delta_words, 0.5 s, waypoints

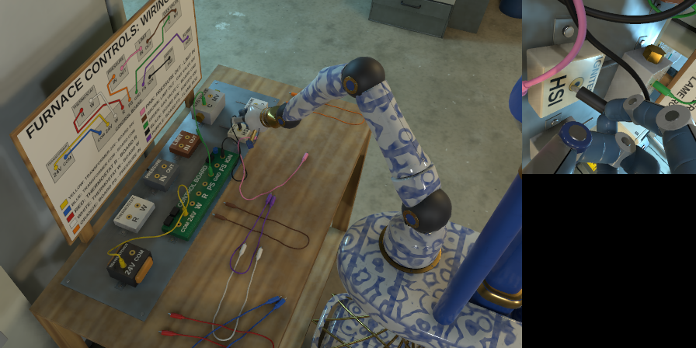R -63 1160 1176, -59 60 53, -45 -80 40, 12, tips 0 28 102, 6 1 142, -7 2 142. Base. Camera 2071, 1 77 63, 100 -1 0

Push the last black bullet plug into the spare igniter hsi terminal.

R right 7 down 16 near 6 tipaway 0 open 3t500500499i486494490m513493491
